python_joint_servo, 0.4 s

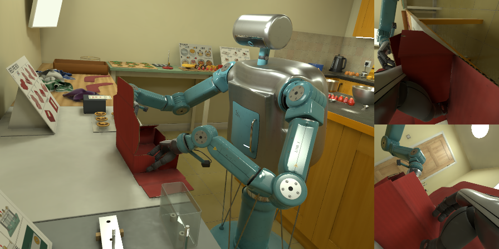R joints 54 32 -26 82 109 -65 -80, 600 -121 86, 32 60 -73, -6 78 62, 49, tips 15 15 124, 22 79 125, 4 79 125. L joints 40 32 -38 119 34 -58 -50, 566 101 18, 75 6 -66, -9 100 0, 0, tips 14 -35 125, 21 -47 124, 5 -49 123. Torso joints 189. Base. Camera 784 923 458, -36 -88 -31, -93 35 10
right.servo_j([0.945, 0.552, -0.455, 1.429, 1.908, -1.142, -1.400])
right.gripper.move(0.049)
right.move_thumb(0.015, 0.015, 0.124)
right.move_index(0.022, 0.079, 0.125)
right.move_middle(0.004, 0.079, 0.125)
left.servo_j([0.701, 0.556, -0.656, 2.076, 0.594, -1.009, -0.871])
left.gripper.move(0.000)
left.move_thumb(0.014, -0.035, 0.125)
left.move_index(0.021, -0.047, 0.124)
left.move_middle(0.005, -0.049, 0.123)
torso.move(0.189)
base.move(0.000, 0.000, 0.000)

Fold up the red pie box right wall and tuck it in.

right.servo_j([1.008, 0.569, -0.552, 1.498, 1.773, -1.112, -1.321])
right.gripper.move(0.050)
left.servo_j([0.676, 0.565, -0.665, 2.051, 0.593, -0.957, -0.900])
left.move_thumb(0.017, -0.058, 0.116)
left.move_index(0.020, -0.040, 0.120)
left.move_middle(0.005, -0.047, 0.122)
